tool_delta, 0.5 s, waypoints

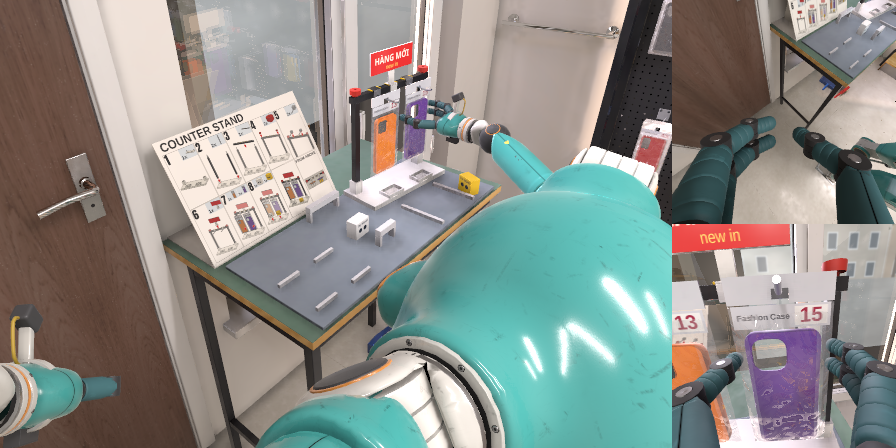R 202 506 1278, -67 -1 74, 74 1 67, 91, tips 0 -54 145, 12 54 147, -12 54 147. L -304 468 378, -5 74 67, 100 0 8, 18, tips 0 18 145, 12 -17 147, -12 -16 147. Base. Camera 713, -2 55 83, 100 3 0

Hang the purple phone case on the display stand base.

R500500500500500500510t500494500i500505500m500505500 L500500500500500500499t500500500i500501500m500500500 B500500500
